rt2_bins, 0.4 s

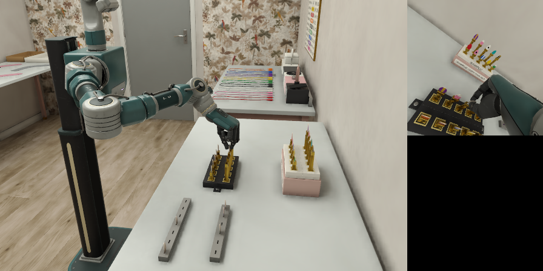R 582 -186 108, 6 -2 -100, 99 -13 6, 0, tips 15 39 124, 17 54 125, 7 43 71, -10 41 63, -21 39 57. Base. Camera 685 -1215 579, -17 91 -39, 98 17 -2

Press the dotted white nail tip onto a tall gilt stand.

0 128 128 125 128 128 128 255 128 128 128 128 128 128 128 128 128 128 128 128 128 128 128 128 128 128
